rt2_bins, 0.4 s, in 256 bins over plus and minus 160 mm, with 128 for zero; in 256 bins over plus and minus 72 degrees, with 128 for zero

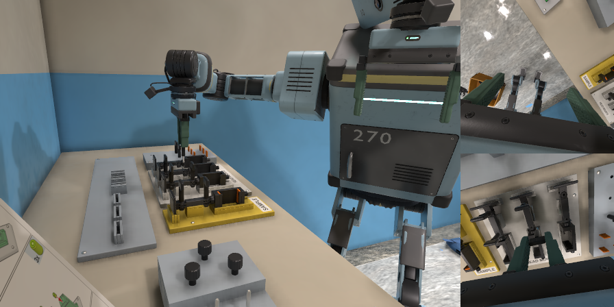R 342 -512 114, 0 -1 -100, -64 -77 1, 27. L 433 -4 249, 0 0 -100, 0 -100 0, 110. Base. Camera 969 -14 300, -84 -47 -27, -49 87 2

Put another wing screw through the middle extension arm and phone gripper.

0 134 136 120 128 128 128 255 128 128 128 128 128 128 0 128 128 128
